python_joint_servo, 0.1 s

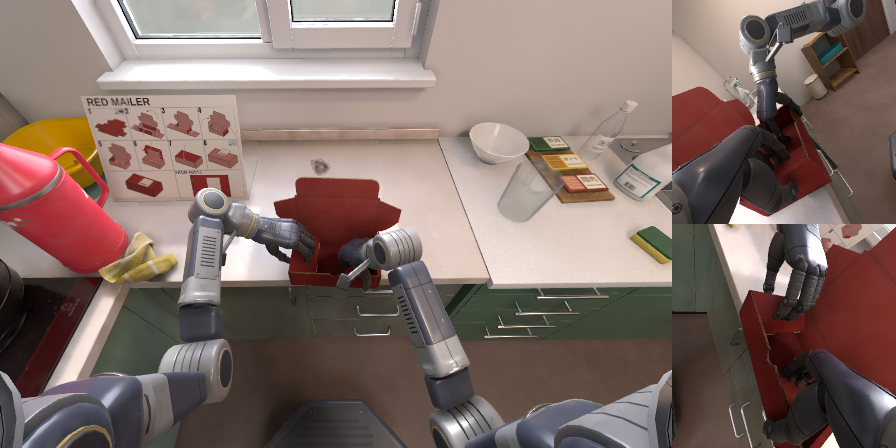R joints -17 11 -2 96 8 -78 -19, 447 -49 822, -8 -11 -99, 79 60 -13, 63, tips 16 6 124, 18 85 125, 4 85 125, -12 81 121, -27 83 110. L joints 6 28 2 71 53 -102 -89, 475 96 854, 0 -27 -96, 2 96 -27, 32, tips 16 -24 124, 21 -71 125, 4 -72 124, -12 -68 122, -28 -70 109. Torso joints 613. Base. Head 0 52. Camera 105 1 1467, 62 0 -79, 0 -100 0
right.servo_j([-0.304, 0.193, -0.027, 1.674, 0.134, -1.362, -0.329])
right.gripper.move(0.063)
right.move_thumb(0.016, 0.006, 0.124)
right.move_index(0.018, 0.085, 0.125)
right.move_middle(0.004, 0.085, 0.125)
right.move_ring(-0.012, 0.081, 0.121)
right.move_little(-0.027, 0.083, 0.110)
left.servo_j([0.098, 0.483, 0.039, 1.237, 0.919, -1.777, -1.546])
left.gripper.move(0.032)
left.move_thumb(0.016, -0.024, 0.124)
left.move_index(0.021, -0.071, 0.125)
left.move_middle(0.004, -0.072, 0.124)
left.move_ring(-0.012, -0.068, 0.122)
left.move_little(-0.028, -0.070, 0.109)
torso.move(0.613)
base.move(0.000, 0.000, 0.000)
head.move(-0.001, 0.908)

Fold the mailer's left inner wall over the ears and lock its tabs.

right.servo_j([-0.306, 0.204, -0.030, 1.640, 0.130, -1.381, -0.334])
right.move_thumb(0.015, 0.008, 0.124)
right.move_index(0.021, 0.087, 0.125)
right.move_middle(0.004, 0.084, 0.125)
left.servo_j([0.068, 0.489, -0.025, 1.289, 0.785, -1.760, -1.472])
left.gripper.move(0.016)
left.move_thumb(0.016, -0.029, 0.123)
left.move_index(0.021, -0.070, 0.125)
left.move_middle(0.004, -0.071, 0.124)
torso.move(0.612)
